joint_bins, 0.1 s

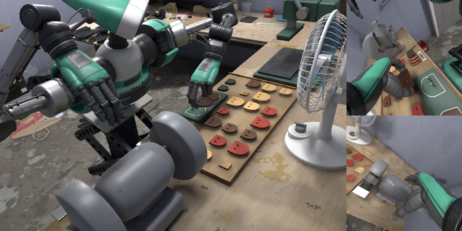R joints 144 78 -77 109 -84 105 -149, 421 -347 290, -1 0 -100, 100 0 -1, 96, tips 15 -12 123, 21 106 124, 4 106 125, -13 107 122, -28 104 102. L joints 122 49 -90 115 122 -62 -26, 423 25 107, 0 -2 -100, 0 100 -2, 54, tips 15 -12 124, 24 -81 125, 6 -82 125, -10 -43 56, -22 -42 51. Torso joints 156. Base. Camera 919 -663 637, -56 61 -57, 78 62 -11

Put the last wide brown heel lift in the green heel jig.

128 128 128 128 128 128 128 255 128 128 128 128 128 128 128 128 128 128 128 128 128 128 128 128 137 130 137 128 127 129 104 128 128 128 128 128 128 128 128 128 128 128 128 128 128 128 128 128 128 128
